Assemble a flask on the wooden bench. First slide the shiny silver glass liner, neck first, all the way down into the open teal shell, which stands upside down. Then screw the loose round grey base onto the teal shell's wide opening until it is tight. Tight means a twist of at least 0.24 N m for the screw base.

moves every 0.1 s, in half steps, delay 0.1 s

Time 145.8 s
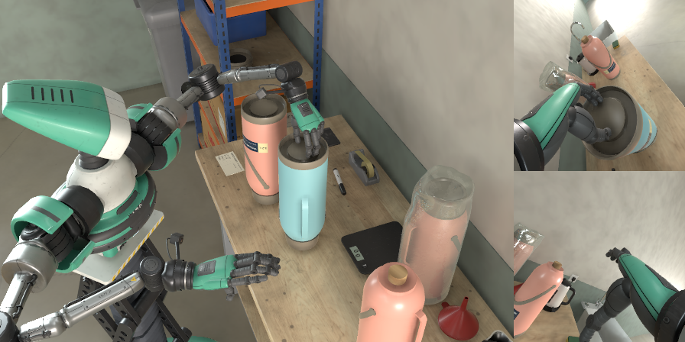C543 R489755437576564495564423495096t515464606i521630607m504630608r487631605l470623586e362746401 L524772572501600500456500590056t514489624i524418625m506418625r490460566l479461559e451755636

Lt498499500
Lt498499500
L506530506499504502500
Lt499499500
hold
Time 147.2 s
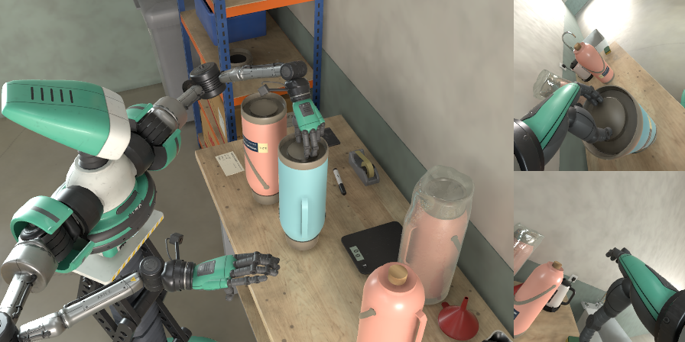C543 R489755437576564495564423495096t515464606i521630607m504630608r487631605l470623586e362746401 L524771572501600500468500595056t517489625i524417625m506418625r490460566l479461559e453752635

L504532506499506502500t497499500
L504532506499504502500t496499500
hold
Lt496499500
hold
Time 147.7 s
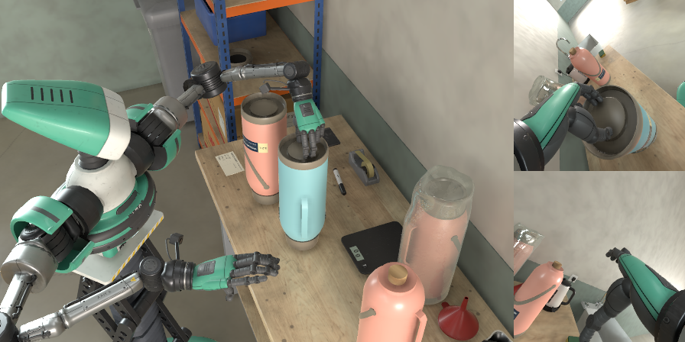C543 R489755437576564495564423495096t515464606i521630607m504630608r487631605l470623586e362746401 L524772572501600500472500596056t516489624i524417625m506418625r490460566l479461559e453752635

Lt496499500
Lm501497501
Lt495499500
L506532506499510502500
L506532506499524502500i500501500
L508530507499524502500
hold
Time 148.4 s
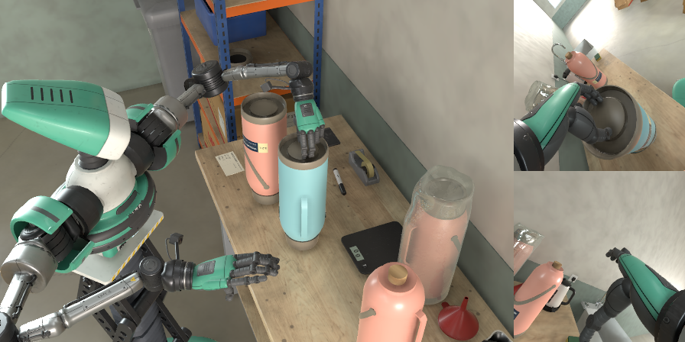C543 R489755437576564495564423495096t515464606i521630607m504630608r487631605l470623586e362746401 L524772572501600500482500598057t515489624i524417625m506417625r490460566l479461559e454750634

Li500501501
hold
Lm501498502
hold
Lm501499501
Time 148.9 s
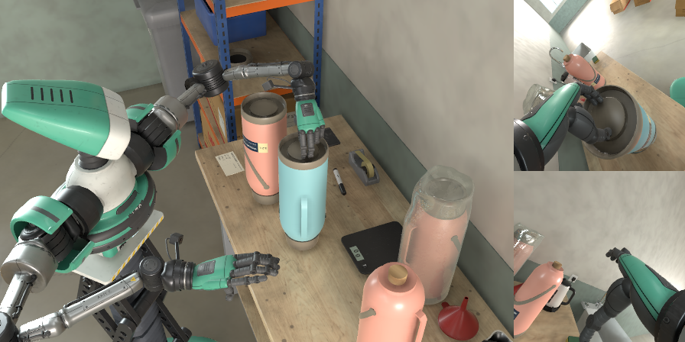C543 R489755437576564495564423495096t515464606i521630607m504630608r487631605l470623586e362746401 L524772572501600499483501599057t515489624i524418626m507417625r490460566l479461559e454750634

hold
hold
Lm500500501
Lt497498501
hold
hold
L506532506t498498500i501500499
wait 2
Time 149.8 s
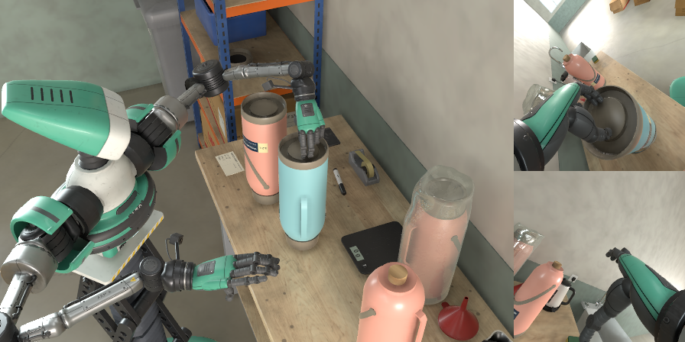C543 R489755437576564495564423495096t515464606i521630607m504630608r487631605l470623586e362746401 L524771572501600500484500599057t514489625i524418625m507417625r490460566l479461559e455750634

Li500499500m500500501
Lt499498500
hold
hold
Lt500497500
hold
hold
hold
Li499500500
Lt500496500
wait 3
Lt501496500
Li500501501
Lt501496501m500501501
L506530506
L504520506
L505510504
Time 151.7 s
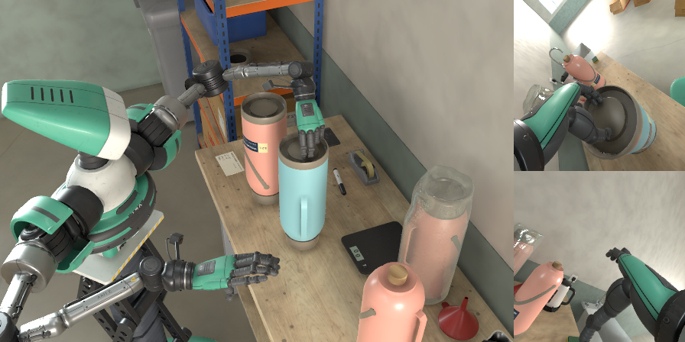C543 R489755437576564495564423495096t515464606i521630607m504630608r487631605l470623586e362746401 L524771572501600500484500599057t515489625i523417626m506417626r490460566l479461559e455750634

L503498503t501496500
L501490503500496500500
L500488500501458498500t500501500i500500499m499501500
L498490499503412499500
L496492501500388500500t500503499m500500499
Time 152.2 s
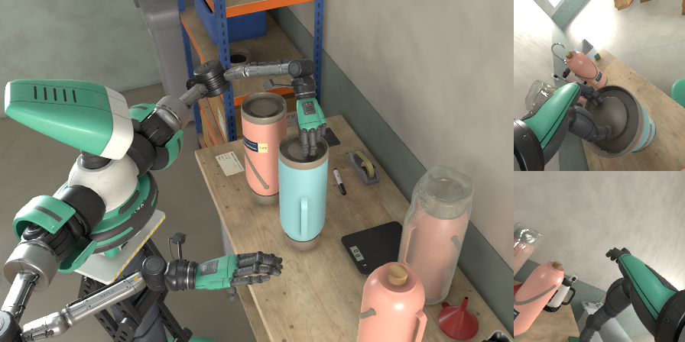C543 R490756438576565495564424495096t515464606i521630607m504630608r487631605l470623586e362746401 L525770572500600500471500596052t515485625i523418626m506418626r490460566l479461559e453752635

L496496501500384500500
L501498498501384498500
L503500499501382498500t500501500
L503502499500382500500
L503506499500388500500
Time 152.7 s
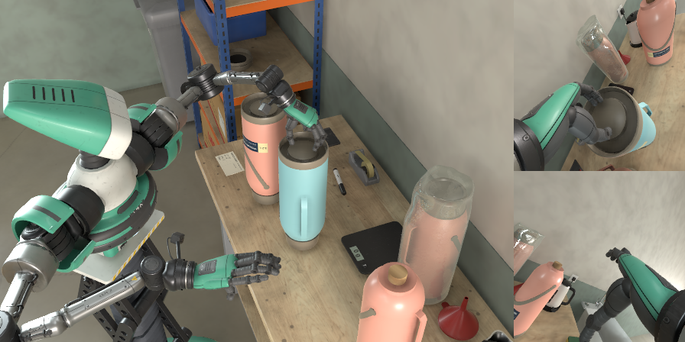C543 R489755438576564495564423495096t515464606i521630607m504630608r487631605l470623586e362746401 L524769572500600500401500510056t515489624i523418625m506418625r490460566l479461559e452753636

L503510499501428498500
L500516500502474501500
L501520504501500503500
L502520507500514500500
L503522505501538503500
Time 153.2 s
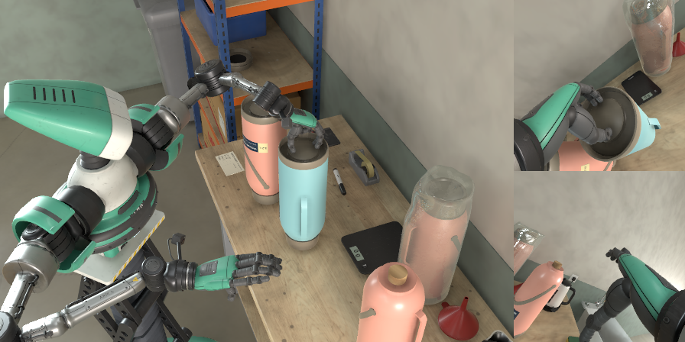C543 R489756437576564495564423495096t515464606i521630607m504630608r487631605l470623586e362746401 L525771572501600499405500470056t516490624i523418625m506419625r490460566l479461559e455750633

L503522503501560503500t497499501m500498501
Re501500498 L505522504502548501500e474536517
L504522506502522501500t494499500
Lt493499500m501498501
Lt493498500
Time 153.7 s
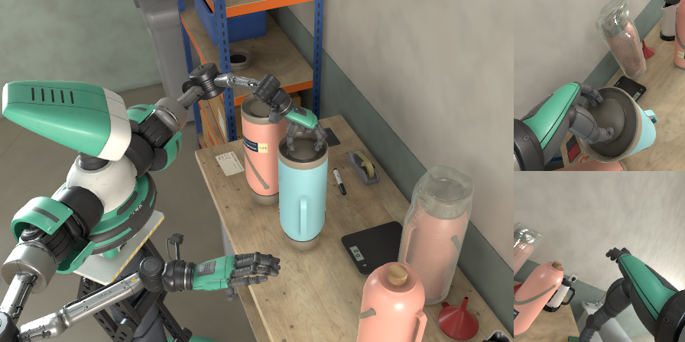C543 R489756437576564495564423495096t515464606i521630607m504630608r487631605l470623586e362746401 L525771572500600500400500501057t518490624i523418625m506418625r490460566l479461559e451754636

L503524505500506500500t493498500m501497501
L503522505502536501500
L503522505502568501500t494497500
L504522508500556500500
L504522508500524500500
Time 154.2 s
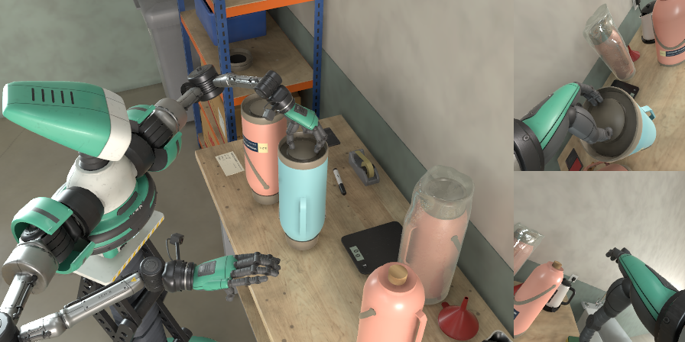C543 R489755437576564495564423495096t515464606i521630607m504630608r487631605l470623586e362746401 L524771572500600500405500530056t517489624i523418625m506418625r490460566l479461559e448757637

Lt493498500
hold
Lt492498499
hold
hold
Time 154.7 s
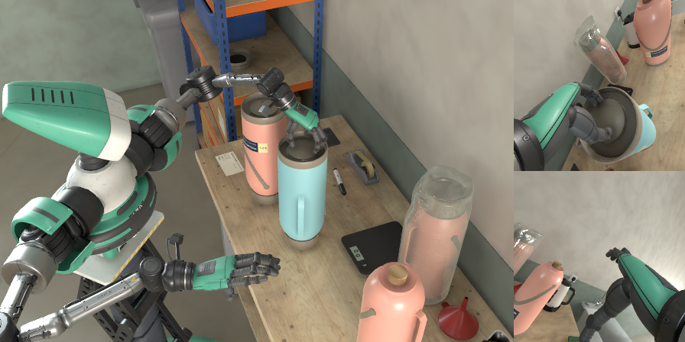C543 R489756437576564495564423495096t515464606i521630607m504630608r487631605l470623586e362746401 L524771572500600500406500535057t515490624i523418625m506418625r490460566l479461559e448758637

Lt494497500
hold
Lt497496501m500497502
Rt500501502i500496503m500499502r500498502l501497503 Lt498495501m499497502
R509506511503500503500t500507507i500491507m500493506r500492506l502493508 Lt499495500
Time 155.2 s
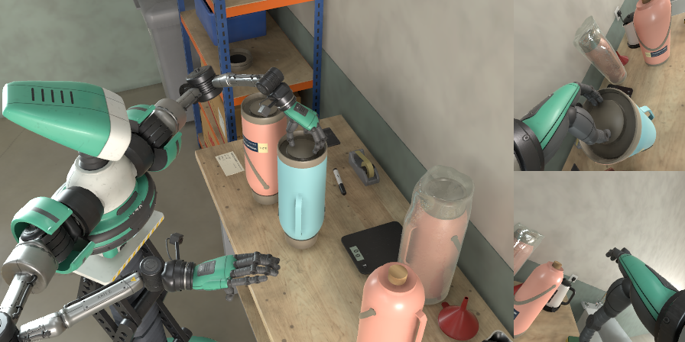C543 R489755437576564495564423495096t515464606i521630607m504630608r487631605l470623586e362746401 L524771572500600500406500535058t512491624i523418625m507418625r490460566l479461559e448758637

R514514523507498504500t500512510i500486511m500488510r500488510l501488511
R518526542514496509500t500511509i500487510m500488510r500488509l501488510 Lt500494499m500496501
R523538558521494513500t500509506i500487509m500488509r500488508l500489508 Lt501494500
R531548575527492515500t500505503i500486508m500488508r500488508l500490507 Lt502494500
R535556587532492519500t500504502i500485506m500487506r500488506l500490506
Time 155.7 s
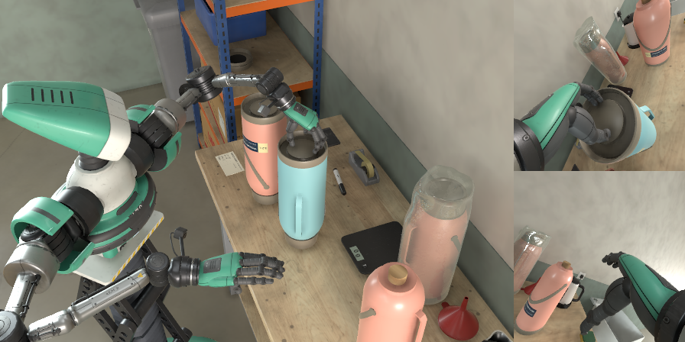C543 R491761445573569504569428489096t515476617i521615620m504617620r488617616l472608600e368746401 L524771572501600500406501535057t512490624i523418625m507417625r490460566l479461559e448758638

R536560591534492519500t500504502i500485503m500487503r500488504e573502509 Lt502494500m499497501
R535560593534492519500t500506503i500488501m500487501r500487501l501494503e575506514 Le496512501
R535560593536490520500t500509504m500488500r500488500l501492504e574518517 L507522504t503494500
R535564593536490520500t500510504i500492499m500488500r500489500l500490503e573530521 Lm499498501
R534562591534492519500t500511503i500490499m500488500r500488500l500490502e573532528
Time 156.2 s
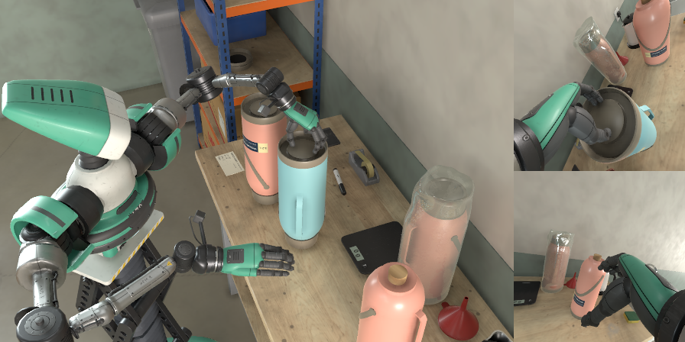C543 R499778473557574535582450474093t515486622i521592626m504595625r488595622l473594608e392750405 L524771572501600500407501536057t514489624i523418625m506416625r490460566l479461559e448758637

R534564591534492519500t500509502i500496500m500494500r500495500l500494501e568536530 Lm499499501
R534562591536492520500t500508501i500496500m500495500r500495500e563542533 Lt501494501
R534564591534492519500t500511500m500496500r500496500e561548538 Lm500500501
R536562591534490517500t500512500e557552544 Lm500500501
R535564593534490517500t500511500e555558551
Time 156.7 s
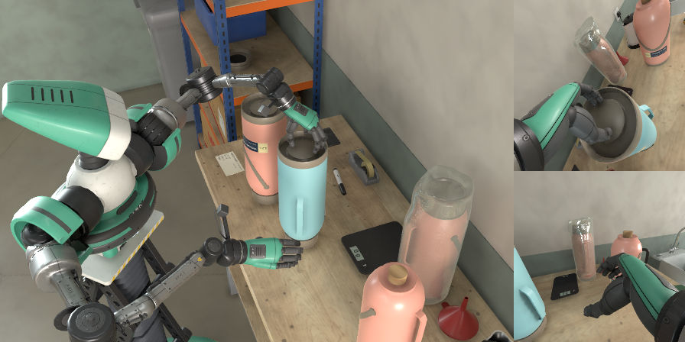C543 R506795499540567563592475469067t515502625i520584625m504584625r488585622l473586609e410762416 L524771572501600500406501535057t515489625i523418625m506416626r490460566l479461559e448758637

R532562590532492519500i500495500m500497500e548558553
R531560586530494518500t500501500i501500500m499500500e544556558
R529558579525496512500t500503500i500498500m500499500e536554558 Lt501493499
R527550572517496507500t500501500i500502500m500501500e532548558
R525544565509498505500e528540557 Lm500501500
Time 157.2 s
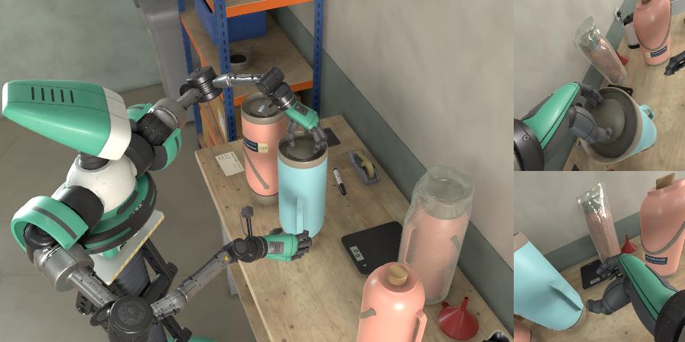C543 R513811523526552582596498471057t515510624i521582625m504582625r488584622l473586609e421776431 L524771572500600500406500535057t515489625i523418625m506416626r490460566l479461559e448758637

R523540560
R520532550 Lt500493500
R518526542
R516520530
R510516522 Lm500502500
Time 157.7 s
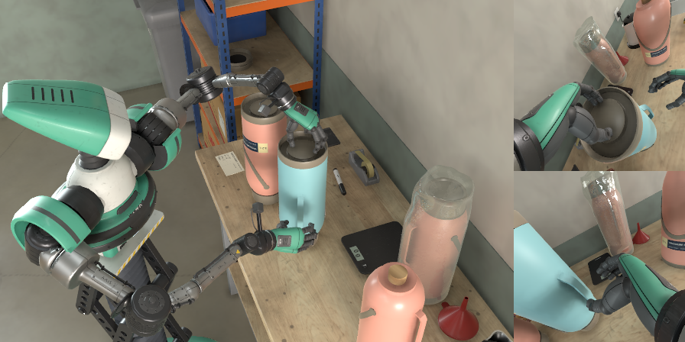C543 R517819537524550583596500472057t515510625i521583625m504583625r488584622l473586609e425783442 L524771572501600500406501535057t516489624i523418625m506416625r490460566l479461559e448758637

R507508511
Lt499492500
Lm500503501
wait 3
R506504502 Lt498492500
R508504502 Lm500504500
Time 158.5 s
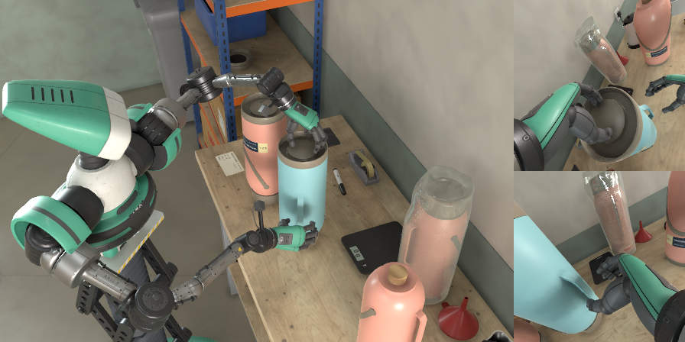C543 R518820539525550583596500472057t515510625i521583625m504583625r488584622l473586609e426784445 L524771572501600500406501535057t516489624i523418625m506417625r490460566l479461559e448758637

R508504502
Lt498491500
Lm501504500
hold
Rt500503500i500497500m500497500r500497500l500497500
R505504504t500505500i500495500m500495500r500495500l500495500
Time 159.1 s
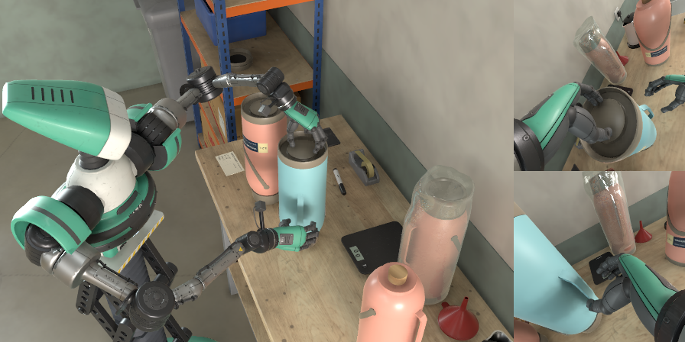C543 R518821540525550583596499472057t515511625i521582625m504582625r488583622l473585609e426784446 L524771572500600500406500535056t515489625i523418625m507418625r490460566l479461559e448758637

R508506509r500495500l500495500 Lm500503500
R509510518t500501500i500499500m499500500 Lt498491499
R509514524t500507499i500496500m500498500r500498500 L505522504500502500500
R510518526t500501500i500499500
R511520531t500505500i500497500
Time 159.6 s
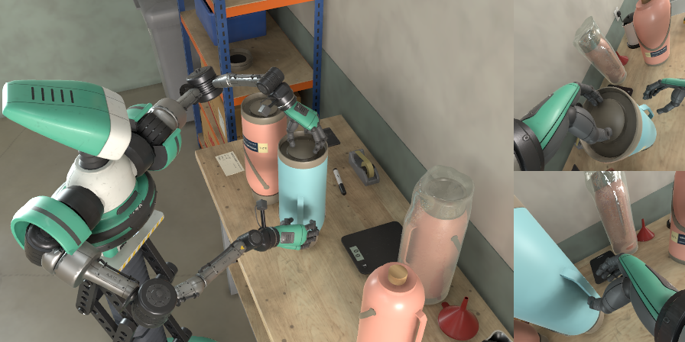C543 R519823544525550583596500472044t515518624i521577625m504578625r488578622l473580609e427787450 L524771572500600500407500536056t515489624i523418625m507418625r490460566l479461559e448758637

R512520529t500499500i500501500
R511516525t500499500
R509512518 Lm499502500
R507508511
R506506508 Lt497491500
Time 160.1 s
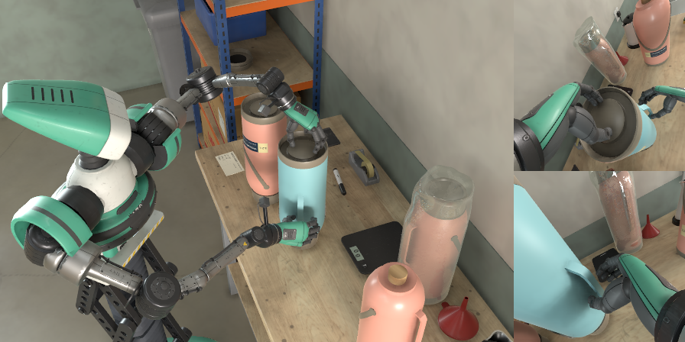C543 R521827550525550583596499472045t515517624i521577625m504577625r488578622l473580609e428789457 L524771572500600500407500536056t515489624i523418625m506418625r490460566l479461559e448758637

hold
Lm500502501
Rt500503500i500497500m500497500r500497500l500497500
Rt500505500i500495500m500495500r500495500l500495500
Rm500495500r500495500 L505522504t498492499
Rt500504500i500495500m500495500r500495500l500495500
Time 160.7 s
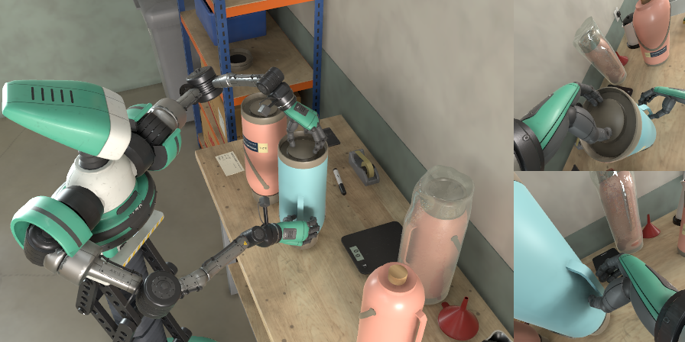C543 R521827550525550583596499472037t515521624i521573625m504573625r488573622l473576609e428789457 L524771572501600500407501536055t515488624i523418625m506418626r490460566l479461559e448758637

Rt500504500i500495500m500495500r500495500l500495500
Rt500504500i500495500m500495500r500495500l500495500
Rt500504500i500495500m500495500r500495500l500495500 Lt498492500
Rt500504500i500495500m500495500r500495500l500495500 Lm501501500
Rt500504500i500495500m500495500r500495500l500495500
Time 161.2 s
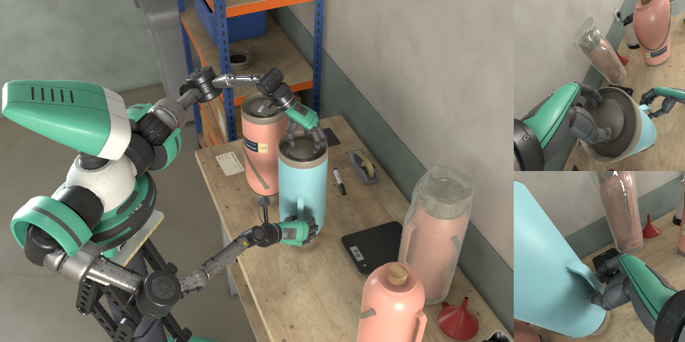C543 R521827550525550583596499472025t515526624i521566625m504565625r488566622l472568609e428789457 L524771572501600500407501536056t515489624i523418625m506418625r490460566l479461559e448758637

Rt500504500i500495500m500495500r500495500l500495500
Rt500505500i500495500m500495500r500495500l500495500
Rt499500500i500495500m500495500r500495500l500495500
Rt500499500i500495500m500495500r500495500l500495500 Lt498493500m500501500
Ri500495500m500495500r500495500l500495500
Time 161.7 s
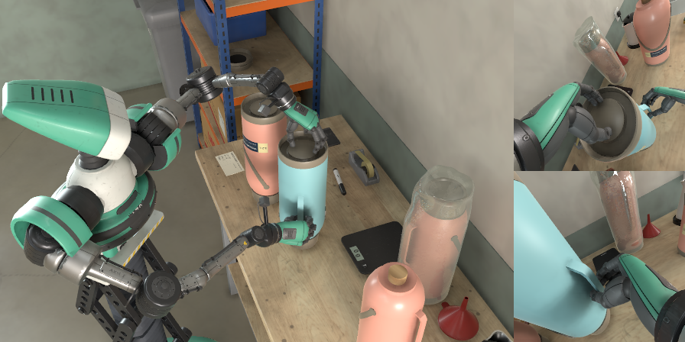C543 R521827550525550583596499472015t515528625i521558626m504558625r488558622l472561609e428789457 L524771572500600500406500535055t515488624i523418625m506418625r490460566l479461559e448758637

Ri500494500m500495500r500495500l500495500
Ri500494500m500495500r500495500l500495500
Rt500507499i500497499m500499499r500494500l500494500
Rt501518496i500494497m500497498 Lt498493500
Rt502526492i500491495m500495497r500497498
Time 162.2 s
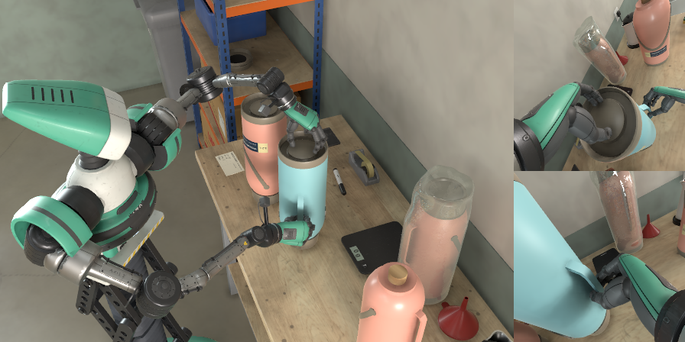C543 R521827550525550583596499472009t516529625i521551625m504555626r487552623l472553609e428789457 L524771572500600500407500536055t515488624i523418625m506418625r490460566l479461559e448758637

R504502501t502528490i499490495m500493496r501495497
Rt502527489m501491495r501494497 Lt498494500
Rr501494498 Lm500501501
hold
Lt498495500
Rt501525490r501494497
R505502497501498503500
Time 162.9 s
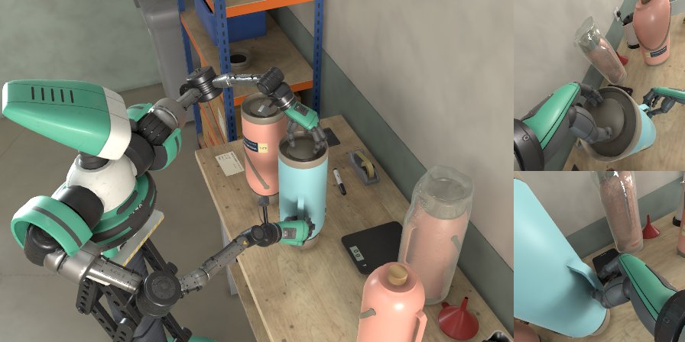C543 R521827550525551583596499472005t516532624i520550624m505555625r487553622l472552609e428790458 L524771572500600500407500536055t515488625i523418625m506418625r490460566l479461559e448758637

R509502499501496503500
R513502498501492503500
R515502499501490503500 Lt497496499
R517502499503490503500
R516502501501490503500e512478508 Lm501501500
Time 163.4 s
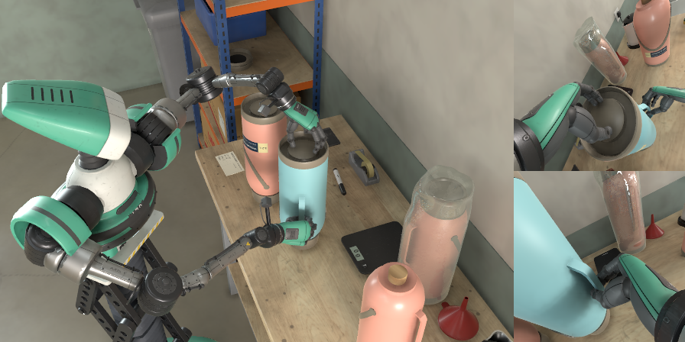C543 R522827550521551583597499476005t516531624i520549623m505554625r487553621l472552609e430786458 L524771572501600500406501535054t516487624i523418625m506417626r490460566l479461559e448758637

R516502501501492503500 Lt496498500
R512502502 Lt496499500
Lt495501500
Lt495502501
Lt495503501
Lt494503501m500502500
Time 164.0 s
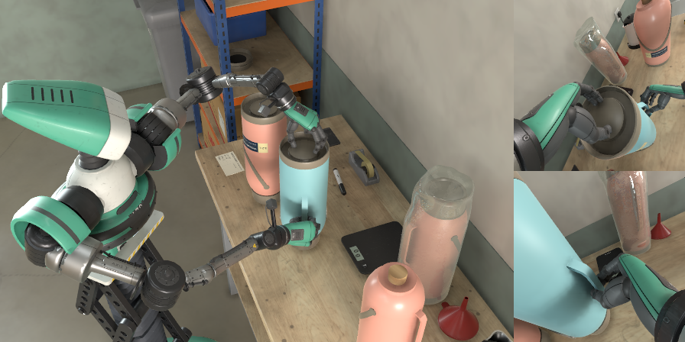C543 R524827550517551585598499481005t516531624i520549623m505554625r487553621l472552609e431783459 L524771572501600500406501535052t516485624i523418625m506417625r490460566l479461559e448758637

R510502503501498503500 L504522506501510503500t494504500
R511502504501496503500t500526490i500493497 L504524506499518502500t494505500
R511502504502496501500 L504524506500520500500t493506500
R511502504502496501500 L504522506500520500500t494506500
R510502503501496503500 L504522506500520500500t494506500m501499500
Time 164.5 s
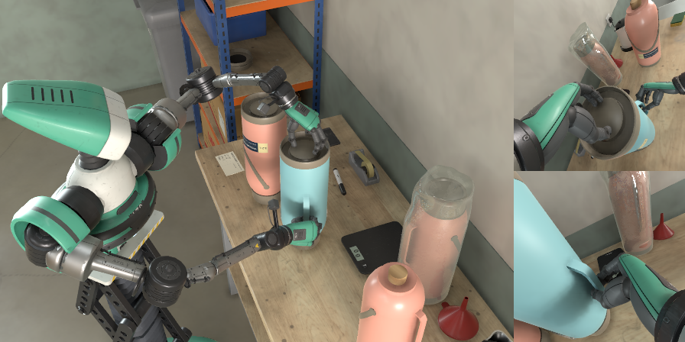C543 R525827550515550585599499484005t515532624i520549623m505554625r487553621l472552609e433780461 L525771572500600500412500547053t515487624i523418625m506419625r490460566l479461559e448758637

R510502503501496503500 L504522506500520500500t495506500
Lm501498501
R506502502 Lm500498501
L503522505m500497501
Li501500500
Lt498502501i501500501
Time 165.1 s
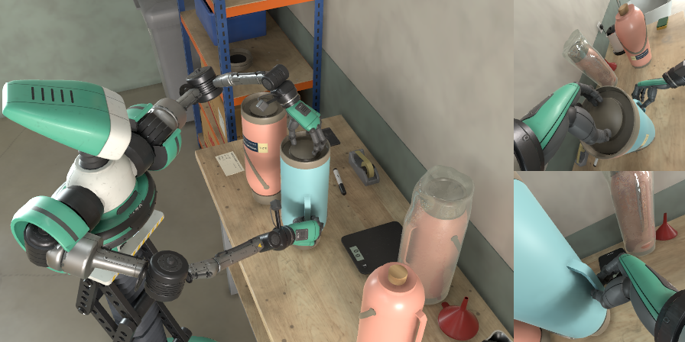C543 R526827550513550585599499485005t515532624i520549623m505554625r487553621l472552609e434777462 L525772572500600500416500554058t512491624i523417625m507419625r490460566l479461559e448758638

L501514503t499501501m500497501
L500504500t500504500i501497500m500493501
L500498500t501512499i501490500m500487500
L501490503500502500500t502519498i501484499m500480499
Lt503516499i499483500m500478499
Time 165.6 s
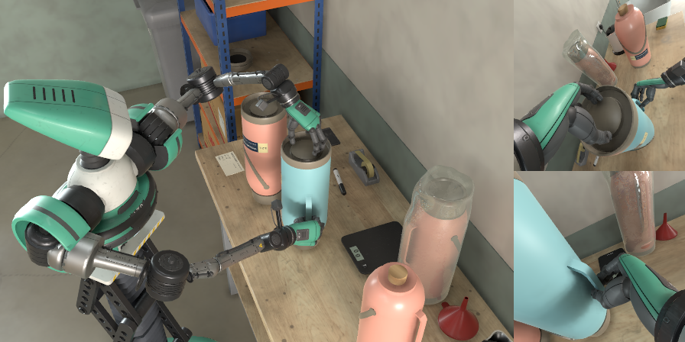C543 R527827550513550585599499485005t515532624i520550624m505555625r487553621l472552609e434777462 L525771572500600500416500554079t513500624i525408626m507406625r490460566l479461559e448758637

Li499491500m500488499
Li499496500m500497500
Li500498499
Li500498499
Rt502525491r502493497
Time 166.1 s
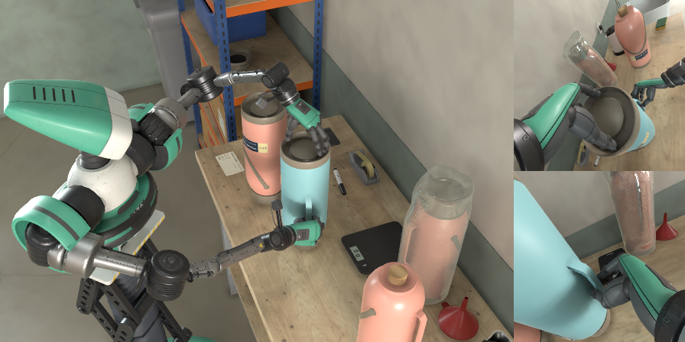C543 R527827550513550585599499485005t514532624i520550624m505555625r487553622l472552609e434777462 L525770572500600500416500554096t515510623i524397625m507395625r490460566l479461559e448758637

Lt500499500i500500501m500502500
L502504501
L502508501
L502510501
L500512500
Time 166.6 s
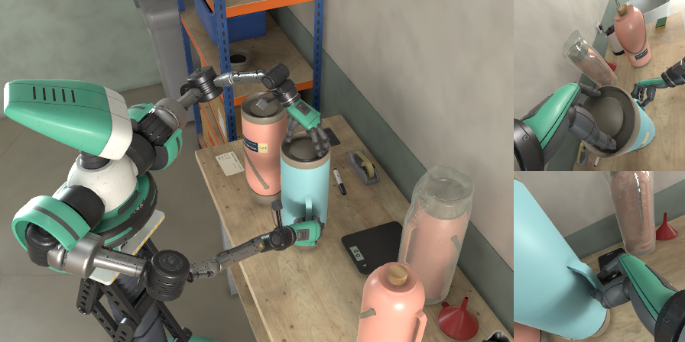C543 R527827550513550585599499485005t515532624i520550624m505555625r488553622l472552609e434777462 L525771572500600500416500554096t515509624i524398626m507397625r490460566l479461559e448758637

L500514500
L500512500
hold
hold
L502504501
